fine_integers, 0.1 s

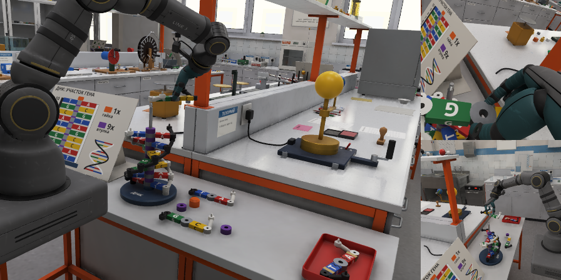R 483 -36 322, -26 33 -91, 78 63 0, 15, tips 13 19 104, 13 57 105, 6 38 53. Base. Camera -341 -646 487, 83 49 -27, 52 -85 7
48259,-3623,32168,-11865,-24692,-2584,1531,1276,1943,10419,1348,5659,10518,575,3808,5263,0,0,0

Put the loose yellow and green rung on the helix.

48558,2528,32390,-10163,-25352,-2274,24,1375,3027,10129,1420,4631,10228,577,3811,5254,0,0,1
